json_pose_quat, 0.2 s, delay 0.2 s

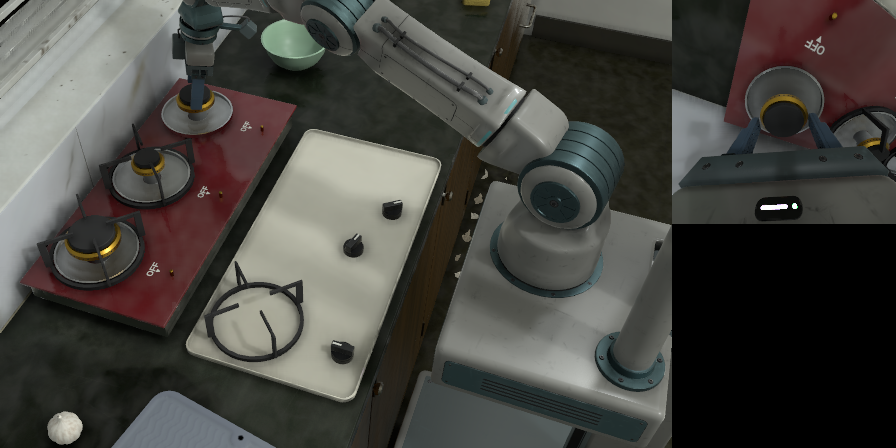R 749 -210 122, 15 9 -99, -52 86 0, 69. Camera 100 828 1067, 22 -64 -74, -94 -34 1
{"arm": {"position": [0.749, -0.210, 0.122], "rotation": [0.083, -0.267, 0.960, 0.022], "gripper": 0.069}}

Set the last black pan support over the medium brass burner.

{"arm": {"position": [0.745, -0.206, 0.138]}}
